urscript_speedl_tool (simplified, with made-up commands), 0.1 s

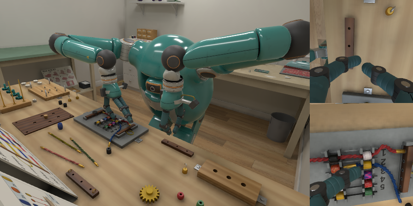R -149 392 702, 10 99 -8, 79 -13 -60, 84, tips 0 -9 142, 12 82 143, -12 103 128. L 67 341 540, 4 100 6, -61 7 -79, 48, tips 0 9 145, 12 -9 146, -12 -103 128. Base. Camera 434, 2 42 91, 100 -4 0

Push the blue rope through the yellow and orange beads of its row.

right: speedl(in_tool([-0.001, -0.005, 0.029, 0.00, 0.00, 0.00]), a=5)
right: rq_move(81)
right: set_thumb([0.000, 0.000, 0.000])
right: set_index([0.000, 0.000, 0.000])
right: set_middle([0.000, 0.000, 0.000])
left: speedl(in_tool([0.000, 0.000, 0.000, 0.00, 0.00, 0.00]), a=5)
left: rq_move(157)
left: set_thumb([0.000, 0.000, 0.000])
left: set_index([0.000, 0.000, 0.000])
left: set_middle([0.000, 0.000, 0.000])
set_base([0.000, 0.000, 0.00])
